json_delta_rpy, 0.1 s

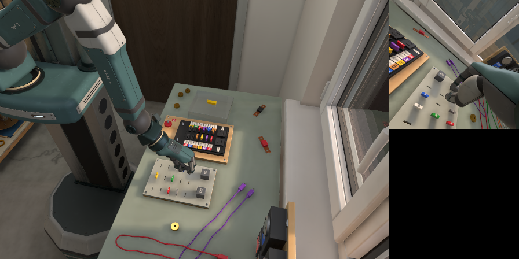R 108 511 778, 1 9 -100, 12 99 9, 5, tips 15 33 124, 15 62 125, 6 43 74. Base. Camera 611 661 1533, -66 -15 -73, -22 98 -1

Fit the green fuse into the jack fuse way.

{"base": {"forward": 13.9, "left": 0.0, "turn_left": 0.0}}
